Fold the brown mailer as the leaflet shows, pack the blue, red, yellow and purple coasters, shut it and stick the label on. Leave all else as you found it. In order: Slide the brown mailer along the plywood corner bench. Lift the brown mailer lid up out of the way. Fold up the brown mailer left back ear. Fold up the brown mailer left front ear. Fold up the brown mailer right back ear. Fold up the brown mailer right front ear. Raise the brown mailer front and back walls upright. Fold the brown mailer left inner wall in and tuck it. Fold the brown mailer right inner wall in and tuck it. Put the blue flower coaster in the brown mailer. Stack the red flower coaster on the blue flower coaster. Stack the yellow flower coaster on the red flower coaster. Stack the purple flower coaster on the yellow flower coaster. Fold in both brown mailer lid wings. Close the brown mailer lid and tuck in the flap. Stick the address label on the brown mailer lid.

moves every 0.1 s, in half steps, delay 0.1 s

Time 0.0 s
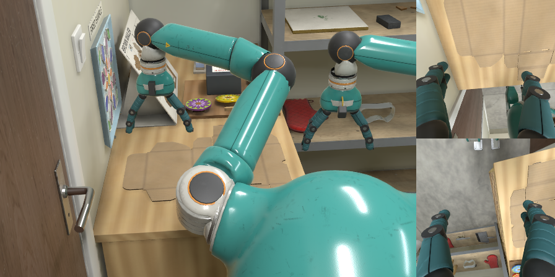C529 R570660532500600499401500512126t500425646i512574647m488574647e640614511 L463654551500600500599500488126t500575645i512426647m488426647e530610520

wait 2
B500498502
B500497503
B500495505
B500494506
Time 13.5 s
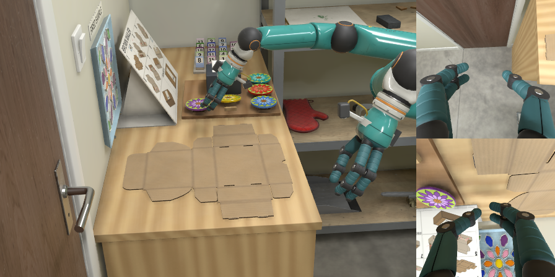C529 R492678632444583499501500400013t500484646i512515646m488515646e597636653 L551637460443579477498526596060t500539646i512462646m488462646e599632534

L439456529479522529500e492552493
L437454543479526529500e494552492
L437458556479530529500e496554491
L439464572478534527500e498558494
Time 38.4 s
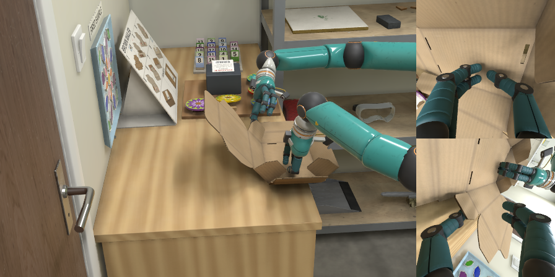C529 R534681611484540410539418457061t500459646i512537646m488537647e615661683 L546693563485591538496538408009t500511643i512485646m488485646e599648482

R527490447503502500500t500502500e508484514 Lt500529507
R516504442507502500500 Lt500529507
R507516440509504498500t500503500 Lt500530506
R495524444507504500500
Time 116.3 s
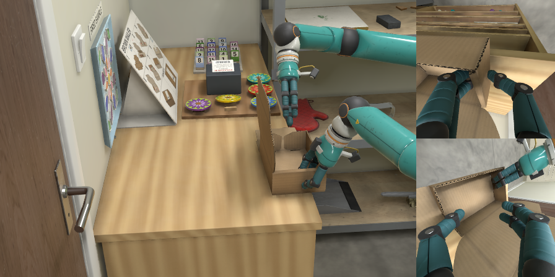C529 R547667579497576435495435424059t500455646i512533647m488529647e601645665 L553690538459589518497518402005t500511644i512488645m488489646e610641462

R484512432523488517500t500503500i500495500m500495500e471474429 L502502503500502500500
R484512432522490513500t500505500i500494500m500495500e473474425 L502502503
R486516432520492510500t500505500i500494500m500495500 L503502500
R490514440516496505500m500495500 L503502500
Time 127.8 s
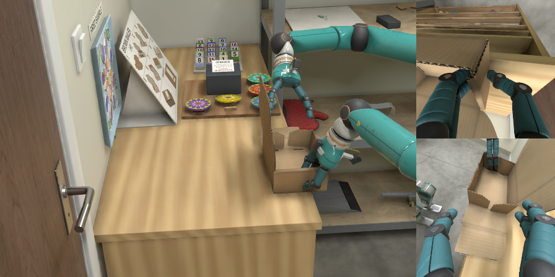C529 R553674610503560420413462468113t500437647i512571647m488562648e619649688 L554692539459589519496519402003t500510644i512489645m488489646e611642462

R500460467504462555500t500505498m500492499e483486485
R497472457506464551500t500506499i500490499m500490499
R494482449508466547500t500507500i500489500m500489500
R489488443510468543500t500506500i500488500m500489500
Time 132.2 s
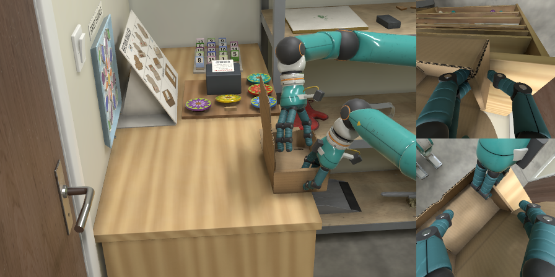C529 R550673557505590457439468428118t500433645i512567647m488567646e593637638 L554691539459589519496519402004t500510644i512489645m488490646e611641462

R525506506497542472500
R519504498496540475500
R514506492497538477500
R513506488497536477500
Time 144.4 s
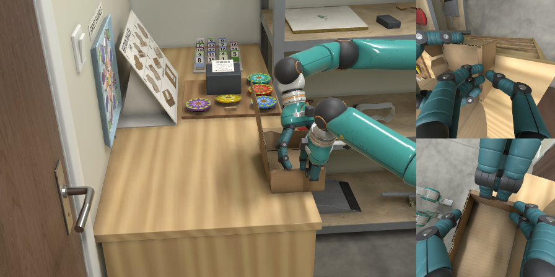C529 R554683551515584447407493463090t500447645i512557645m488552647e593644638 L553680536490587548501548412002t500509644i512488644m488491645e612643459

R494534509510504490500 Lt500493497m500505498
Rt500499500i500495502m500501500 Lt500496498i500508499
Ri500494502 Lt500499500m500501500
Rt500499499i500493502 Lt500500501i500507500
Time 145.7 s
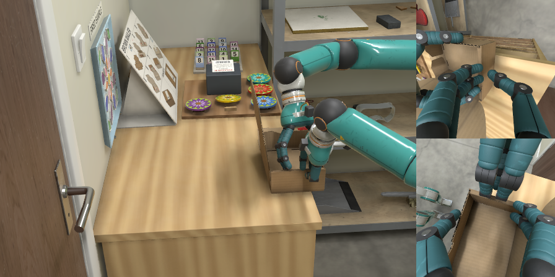C529 R554683551514584447407493464091t500446645i512556646m488553647e593644638 L553680536491587548502549413007t500512645i512487646m488490646e613643459

L490508503t500501500m500498500e495492506
Ri500487503 L487498502496502501500i500501502e491490512
L488494504
Ri500486503 L490496507
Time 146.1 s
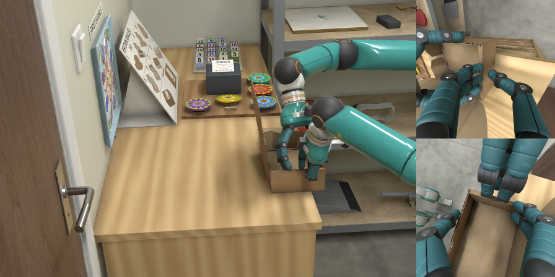C529 R554683551514584447407493464091t500445645i512555646m488553647e593644638 L552679536492588547501547412008t500513645i512489648m488488646e611641461

Rt500501501i500487502 L496508505i500499498
Rt500502501 L496516501
Ri500486502 L496522498
L498524497
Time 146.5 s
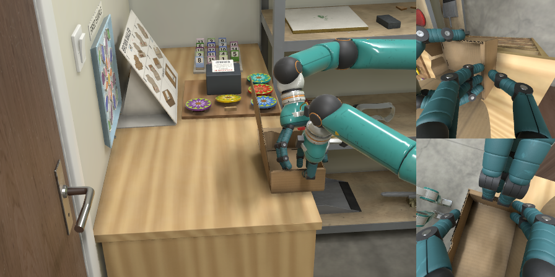C529 R554683551514583447407493464091t500445646i512554647m488553647e593644638 L552680537491588547501547412008t500513645i512488647m488488646e611642462

L498526497
Rt500502500i500485501 L498524497m500501500
Li500503501
Ri500484501 Li500504501m500502500
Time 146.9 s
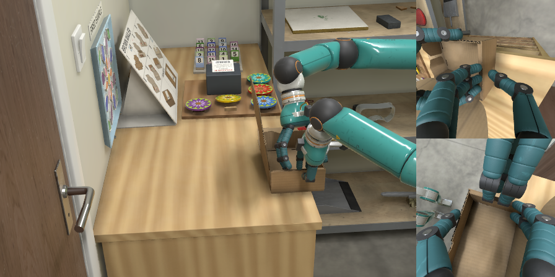C529 R554683551514584447407493464091t500446646i512555647m488553647e593644638 L552681536491587548500548412010t500513645i512485646m488486647e611643461

Li500505501
R500528507510502490500t500501500i500485501m500501500 Lm500503500
R502516506509504496500 Li500506501
R504500505506504501500t500499500i500486501m500502500
R505484506503502500500 Li500507500m500503499
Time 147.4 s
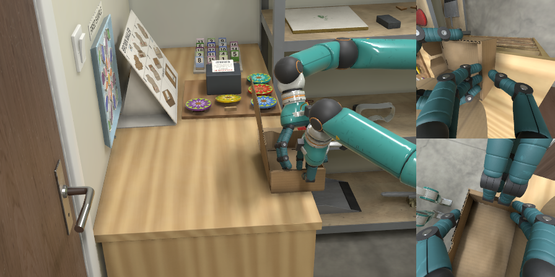C529 R554683551512585448407492465089t500446646i512550647m488553647e593644640 L552680536491587548500548412010t500513645i512485647m488487647e611643461

R503468508498498501500i500501500m500501500 Lm500503499
R505462514495496504500t500499500i500508500
R503462528490492510500i500509499 L499520498i500507499
R501462544484484525500i500508499 L499516498m500503499
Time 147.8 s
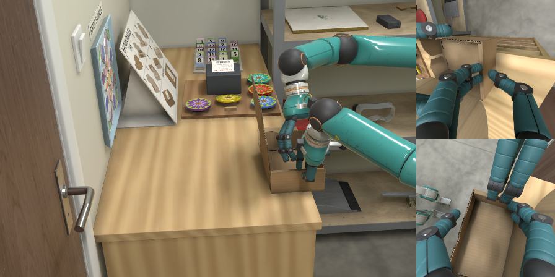C529 R555676554510584446408488464090t500445646i512548648m488554647e594641645 L551680537491587548500548412009t500513645i512486647m488488647e611643461

R501464557479478539500t500501500i500504499m500499500 L499512498i500508499
R500462566474474548500 L499508498
R498464570472470552500e545518602 L499504498
R496468571471468555500m500499500 L497500500i500507498
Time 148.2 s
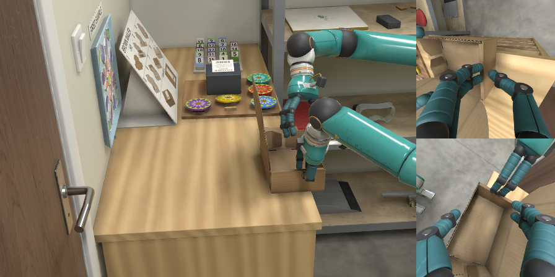C529 R555667567496574433424454454091t500445646i512553647m488554647e602644666 L551680537492588547501548412007t500513645i512488648m488489647e611643461

R495472569472470556500 L499494498
R489478568472470556500 L500490500i500505498m500499500
R488486570471468555500 L500486503t500502500i500500498m500497500
R483490571471468555500 L498482504i500495500
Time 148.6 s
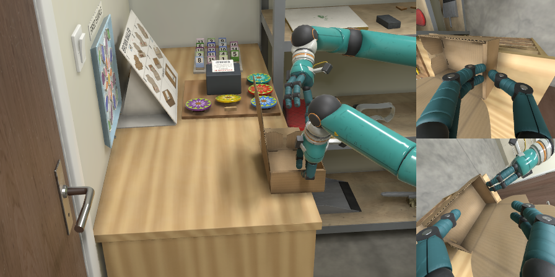C529 R554661582486554417463419454091t500445646i512553647m488553647e613654682 L551678537492588546501547412004t500513645i512494646m488490646e611642462

R486494574473472551500t500502500i500498500m500498500 L498480507i500493501m500497500
R494502578479476539500t500506500i500495500m500495500 L497480510496500501500i500494501
R504512585488482524500t500502500i500499500m500499500e535526526 L497482515494500502500t500501500i500495501m500498501
R513522593498488507500t500507500i500494500m500495500e540506533 L493484520495498504500
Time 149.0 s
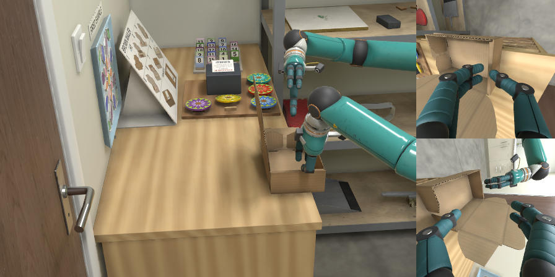C529 R552660598488534407501406466085t500449646i512551646m488551647e622664688 L551674538491589545500545411011t500515645i512487646m488487646e609639464

R520530598504494495500t500499500i500497500m500497500e542496536 L494486522494498502500m500499500
R524534600506496488500t500502500i500496500m500496500e541492534 L494486522492500503500
R519528581507496490500t500501500e531490524 L493488518494500502500e491482517
R509514541t500504500i500495500m500495500
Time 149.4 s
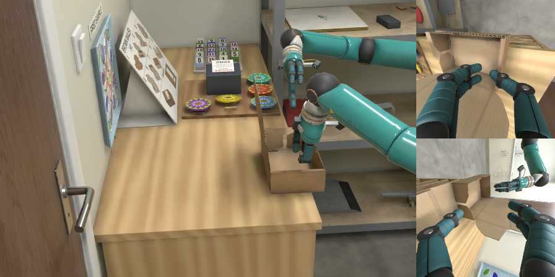C529 R557666620493536407499407464080t500450646i512547646m488548647e631662695 L549671543489591541500541409013t500516645i512485647m488486646e606636469

Rt500501500i500499500m500499500
Rt500503500i500496500m500496500
Rt500500499i500501500m500501500
L501500502
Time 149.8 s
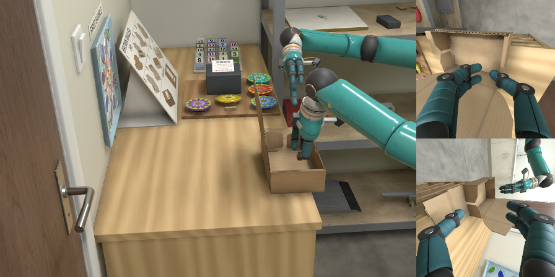C529 R557667623495538407498407463074t500453646i512544646m488544647e631662695 L549670544489591540500540409013t500516645i512485647m488486646e606636469

Rt500501500i500501500m500501500 L501504504
R504504505t500501500 L496522531498502501500
R506508508 L490544563497504502500
R507512512t500501500i500499500m500499500 L491560570496502505500
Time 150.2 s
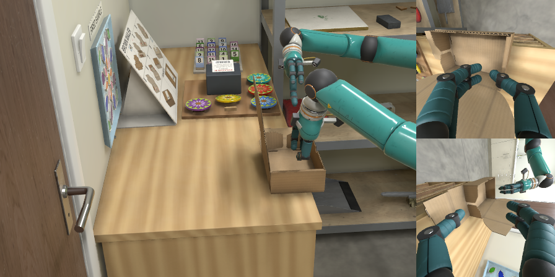C529 R558667623495538408498407462074t500454645i512545646m488545647e632662696 L549673548489591540499540408013t500516645i512485647m488486646e603638474

R507512512500502500500t500502500i500498500m500498500 L495566559496500505500
R508510511t500504500i500497500m500497500 L500560540
R507508510t500502500 L501550524498500501500
R506510511t500503500i500498500m500498500 L501542512
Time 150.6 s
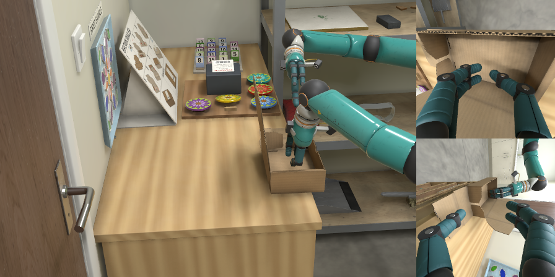C529 R560670626494538408498407462070t500456645i512543646m488543647e634663697 L548687560487592537498537407013t500516645i512485647m488486646e600644480

R507510512t500501500i500498500m500498500 L500536503e500510500
R507510512499502498500t500503500i500498500m500498500 L500536500
R507510510t500500501i500499500 L500534500
R503508508 L501532502500500500500
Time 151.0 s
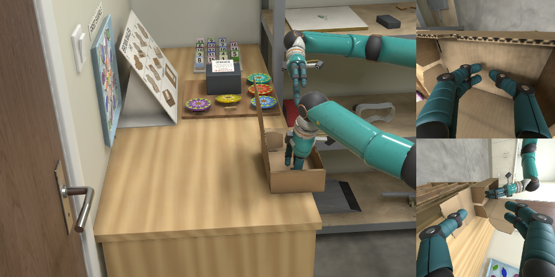C529 R561671628493537407497407463066t500458645i512541647m488542647e636663698 L547693561486592537497537407010t500513644i512485647m488486646e600645480

Rt500499500 Lt500508504
Lt500512506
Lt500515507
R499500498 Lt500517507
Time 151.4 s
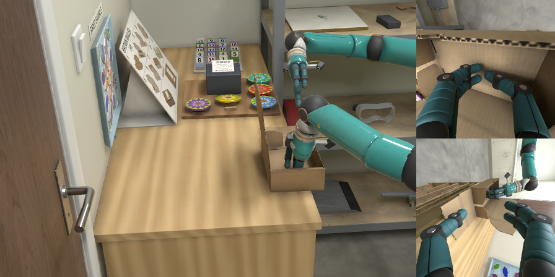C529 R562672629493537407497407463066t500458646i512541647m488541647e637663699 L547695561485591538497538407004t500506641i512485647m488486646e600647480

Lt500519508
R498512504t500501500 Lt500520508
R498534514 Lt500522508
R499550521t500502500i500499500m500499500 Lt500523508
R501550522t500506500i500495500m500495500 Lt500525508
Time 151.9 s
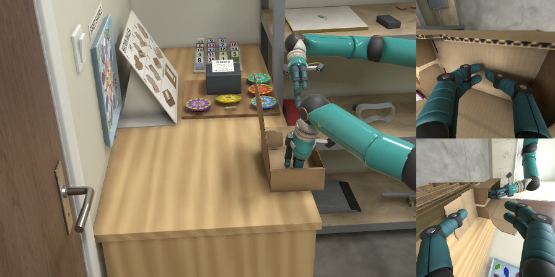C529 R562677631493537407497407463066t500458645i512541647m488541647e638666699 L547694561485591538497538408006t500508642i512485647m488486646e600646480

R495556514t500502500i500499500m500499500e507518500 Lt500526508
R486578501t500507499i500494499m500494499e497530490 Lt500527507
R484578479t500499500i500499500m500499500 Lt500528507
R487544447 Lt500528507
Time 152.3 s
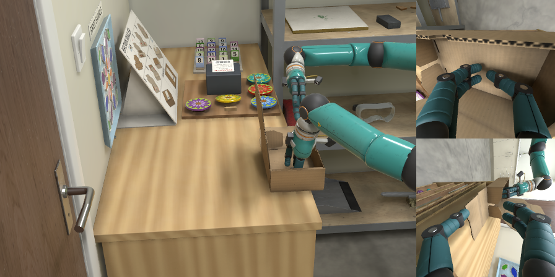C529 R561691633493537407497407463057t500463645i512537646m488537646e638672697 L547694561485591538497538408008t500511643i512485647m488486646e600646480

R490498437 Lt500528507
R490458457i500501500m500501500 Lt500528507
R489438473 Lt500529507
R490436470
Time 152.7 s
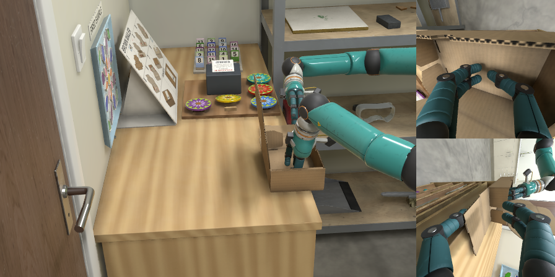C529 R559690623493537407497407463060t500461645i512537646m488538647e635673695 L547693562485591538497538408009t500511643i512485647m488486646e600646480

R488444458e477476493
R486454445e473480488 L501530492t500529506
R487466437t500502500 Lt500530506
R488478431
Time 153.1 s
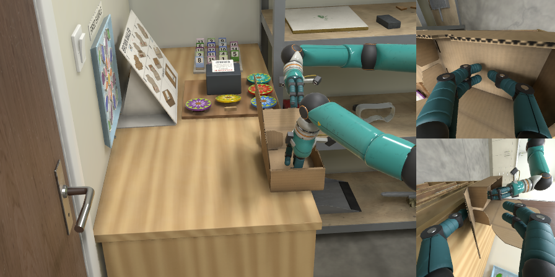C529 R556677612493538408497407463061t500460646i512538646m488538646e628668692 L547693562485591538497538408010t500512644i512485647m488486646e600646480

R487486430
R487490430t500502500
R487490462502500503500
R487484522507496510500
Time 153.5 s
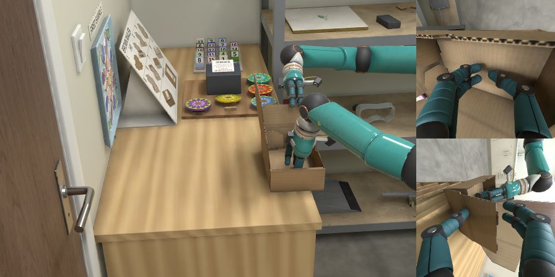C529 R554673598494538408497407462060t500461645i512538646m488538646e621668686 L547693562485591539497539408010t500513644i512485647m488486646e600646480

R488480570512492513500t500502500i500499500m500499500e507468515
R487484585514492512500t500506500i500496500m500496500e509462518
R487488585516492511500t500506499i500495500m500495500
R486492584517492509500t500507499i500494500m500494500
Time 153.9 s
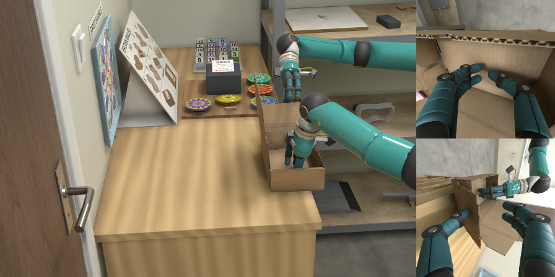C529 R552670613494546411507411454055t500464646i512536646m488536646e623661689 L547693562485591539497539408010t500513644i512485647m488486646e600646480

R486492568514494509500t500507499i500493499m500493499
R493498533t500499501i500499500m500499500
R496500508t500497501
R497502500
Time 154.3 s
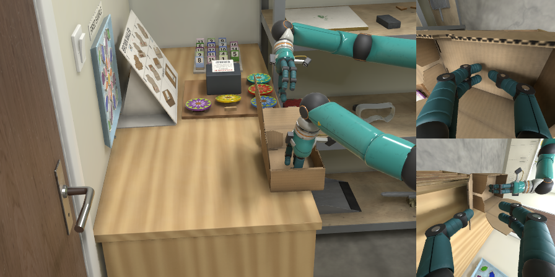C529 R551668625495552415514416448045t500469645i512531646m488531646e623659690 L547693562485591539497539408010t500513644i512485647m488486646e600646480

hold
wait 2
R495504496
Lt500530507
hold
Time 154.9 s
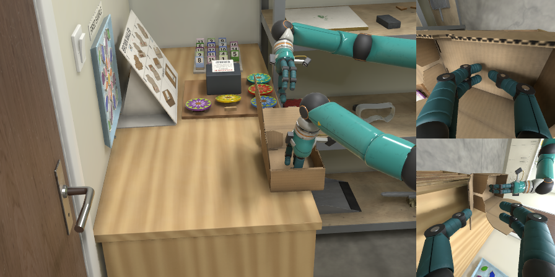C529 R550669624495552415514416448049t500466646i512532646m488532646e623659690 L547693562485591539497539408010t500513644i512485647m488486646e600646480

hold
R497532520511502502500t500501500
R497562540522504506500t500507499i500495500m500495500
R500576543522504503500t500504500i500497500m500497500e525498519 Lt500529506
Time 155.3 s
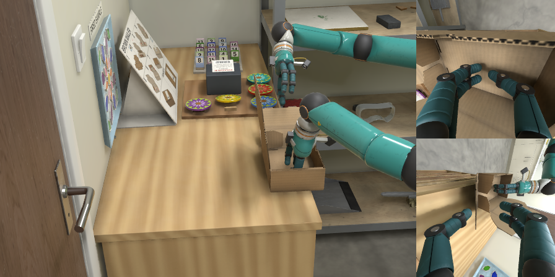C529 R550675629493559419514421441047t500468645i512532646m488532646e625659692 L547693562485591539497539408011t500513644i512485647m488486646e600646480

R500574530518504501500t500506499i500495500m500495500
R499556488510502500500t500513497i500489498m500489498
R497532447500500500500t500503500i500498500m500498500
R495506434494498499500t500497501i500501500m500501500
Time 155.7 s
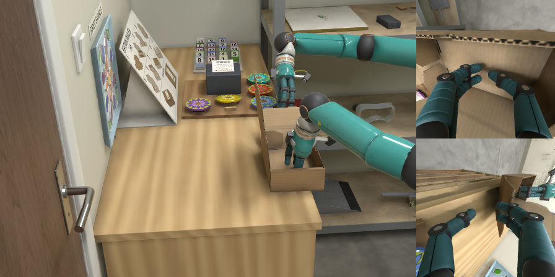C529 R551687627491564424514425435028t500478644i512523645m488524646e626662692 L547693562485591539497539408011t500513644i512485647m488486646e600646480

R492486436493498498500i500505501
R490476440m500504501
R491474442500502500500
R494480446503502500500
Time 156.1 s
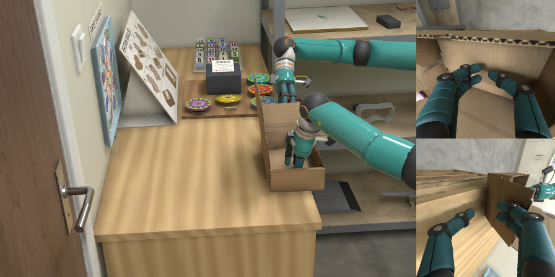C529 R549683614492562422514423437039t500471645i512528646m488528647e621663687 L547693562485591539497539408011t500513644i512485647m488486646e600646480

R498488451504500499500i500499500e481488485
R498494458
R501498462i500500501m500500499
R502502463t500504499i500498499m500497499
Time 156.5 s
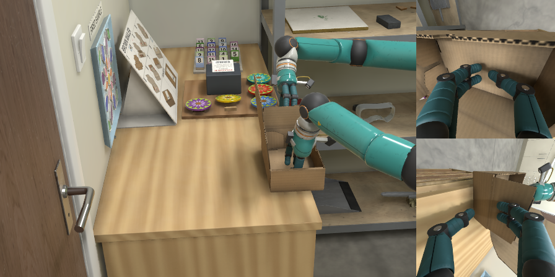C529 R549681605492564424514425436039t500471645i512527647m488528647e617661684 L547693562485591539497539408011t500513644i512485647m488486646e600646480

R499502463498500501500t500507498i500495499m500495499
R501506464503500500500t500509498i500495499m500493499
R501512464514502499500i500497500
R501518464533506500500t500496501i500505502m500503501 Lt500528506
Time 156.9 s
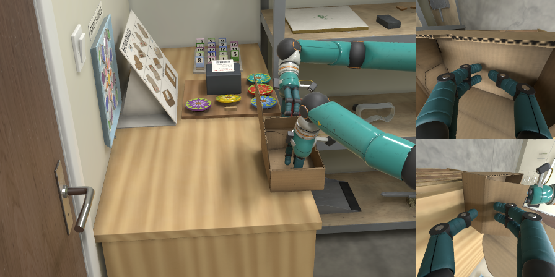C529 R550681598492567426513427433024t500479644i512520644m488522645e614661681 L547693562485591538497538408011t500513644i512485647m488486646e600646480

R500520470548508501500i500508503
R499520476557510502500t500494502i500509504m500504501
R498524481562510503500t500499501i500503502m500500501
R496526488560510502500t500504499i500496499m500496499
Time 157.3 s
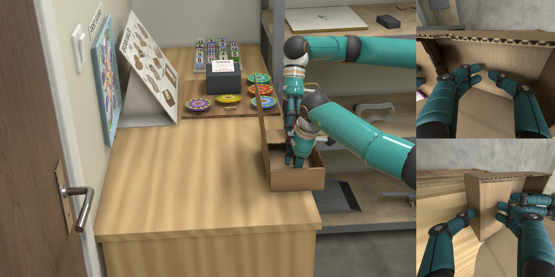C529 R550685593487590459509460409036t500473645i512529647m488525647e605652671 L547693562485591539497539408011t500513644i512485647m488486646e600646480

R496528491557510502500t500506498i500493498m500495499
R497532492552510503500e466470433
R497536492550508502500
R498532494542506503500t500504500i500498500
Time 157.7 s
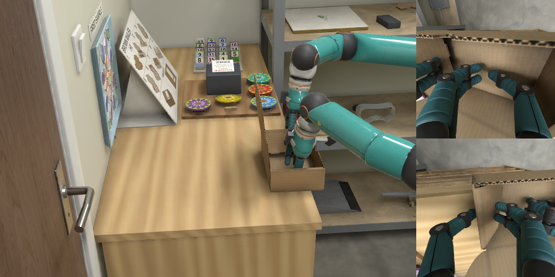C529 R550691593484599498503498400028t500477644i512523646m488521646e597645657 L547693562485591539497539408011t500513644i512485647m488486646e600646480

R499524496532506503500t500504500i500498500m500498500
R500516497518504504500t500506499i500498500m500497499
R501512502501500504500t500507498i500496500m500496499
R499508506486496505500t500508498i500496500m500495499
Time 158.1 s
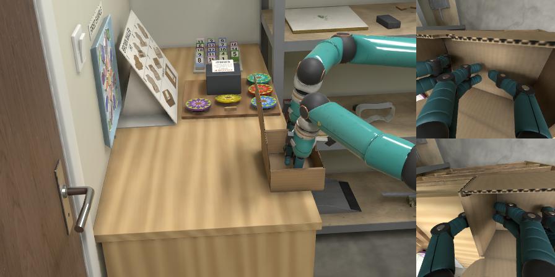C529 R550693593480597512500513401025t500479644i512522646m488520645e596645651 L547693562485591539497539408011t500513644i512485647m488486646e600646480

R499506508478494507500t500508498i500496499
R500506510472494506500t500508498i500494499m500494499
R500504510468492507500t500508498i500492498m500492498
R498504511468490507500t500508498i500490498m500490497
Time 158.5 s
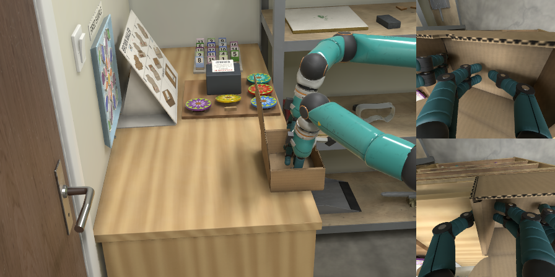C529 R550694594474596493504493400021t500483643i512522646m488519646e600648663 L547693562485591539497539408010t500513644i512485647m488486646e600646480

R498502511469490506500t500508498i500489497m500489497
R498500511472492503500t500508497i500488496m500488496
R497498510477494503500t500508498i500486496m500487496
R496498508481494502500t500509497i500485495m500485495
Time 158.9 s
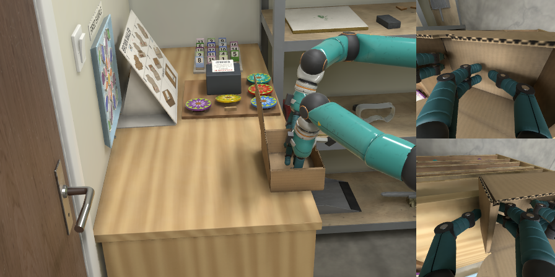C529 R550694595472592472511474404018t500485643i512522647m488520646e606652673 L547693562485591539497539408010t500513644i512485647m488486646e600646480

R496496508483494501500i500484495e521504527
R496496508482494499500t500510496m500484494e521502527
R496496508484496499500i500483494
R496500505503502500500t500511496m500483494
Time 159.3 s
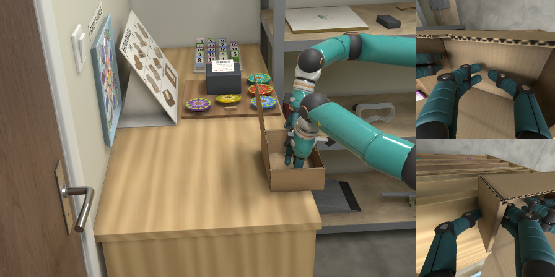C529 R550693595473588461514463408017t500486643i512521647m488519646e610653678 L547693562485591539497539408010t500513644i512485647m488486646e600646480

R497504500524508502500
R498508497536512501500t500512495i500484494m500483493
R496512498536512501500t500513494i500484494
R497514502523508500500t500515493m500484493
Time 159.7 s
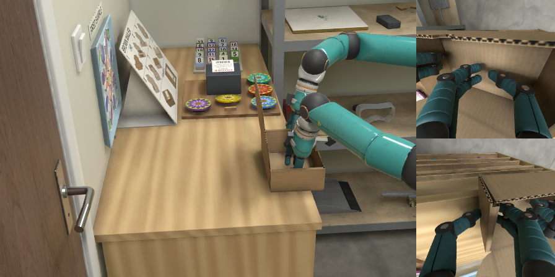C529 R550693595469594482508484402015t500485644i512518645m488516645e604649670 L547693562485591539497539408010t500513644i512485647m488486646e600646480

R496514505t500516493
R495514506503502498500
hold
R496514508500500497500
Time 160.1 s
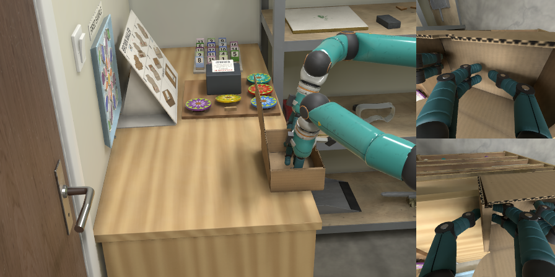C529 R550693595469594485507487401015t500485644i512517645m488515645e603649668 L547693562485591539497539408010t500513644i512485647m488486646e600646480

R494510509488496497500
R496506511473492498500
R496502511466488498500
R496498511465488497500
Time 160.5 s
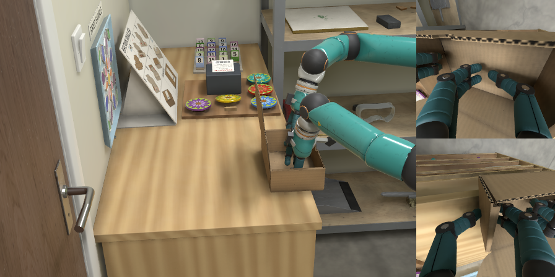C529 R550693595471590468512471405012t500487643i512517645m488515645e608652675 L547693562485591539497539408010t500513644i512485647m488486646e600646480

R496494508463488498500t500516493i500484495m500482493
R496490505467490500500
R497494500498500501500t500515493m500485494 Lt500529506
R496500495534510502500t500516493
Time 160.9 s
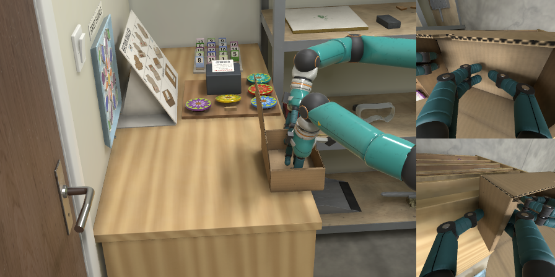C529 R550693596474585454516457411006t500489643i512512645m488512645e612655680 L547693562485591538497538408011t500513644i512485647m488486646e600646480

R498506491550516502500t500514494i500490496e454460442
R498512491550518502500t500510496i500493498m500489496
R496512495531512501500t500513494i500492497m500488495
R496512498513504500500t500516493i500491497m500487495
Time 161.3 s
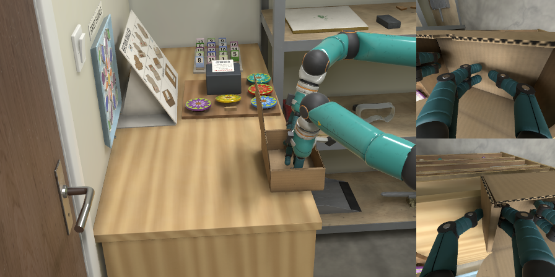C529 R550694596469594485507487401004t500489643i512510644m488510644e604648669 L547693562485591539497539408011t500513644i512485647m488486646e600646480

Rt500517491m500486494
Ri500490496 Lt500528506
Rt500517491m500485494 L500526490
L501500492
L502466493
